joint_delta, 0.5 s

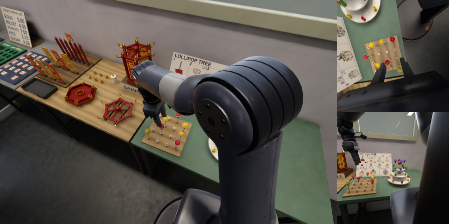R joints -58 35 78 -7 76 145, 324 365 232, 2 -20 -98, -100 -8 -1, 41. Torso joints 539. Base. Camera 8 186 757, 55 26 -80, 42 -91 0

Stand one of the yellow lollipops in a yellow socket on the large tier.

R458661394532450648500 B500500500
